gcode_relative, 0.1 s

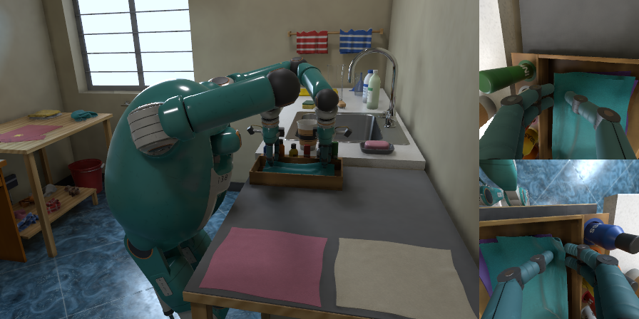R 234 244 49, -2 26 -97, -5 97 26, 16, tips 0 -18 146, 12 16 146, -12 16 146. L 419 256 53, -1 26 -97, 5 -97 -26, 16, tips 0 17 146, 12 -16 147, -12 -16 147. Base. Camera 516 -1001 524, -29 89 -35, 95 30 -4

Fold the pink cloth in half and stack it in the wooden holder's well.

T1 G91 G1 X0.0 Y2.1 Z2.3 A2.5 B0.4 C-0.2 S16.9
T2 G91 G1 X0.5 Y2.3 Z3.1 A2.9 B0.0 C-0.1 S16.9
